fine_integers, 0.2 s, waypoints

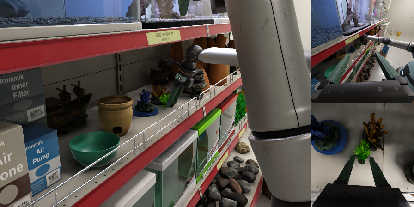R 720 -276 22, 42 -3 -91, -4 -100 1, 46. L 394 265 385, 43 -86 -26, -87 -47 12, 80. Camera 218 785 369, 46 -84 -29, -88 -48 0
72049,-27608,2231,30497,-512,6679,4621,39401,26514,38537,18130,-9652,12827,8000

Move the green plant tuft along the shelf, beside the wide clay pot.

72052,-27564,2241,30508,-505,6681,4621,39398,26519,38535,18132,-9652,12828,8000
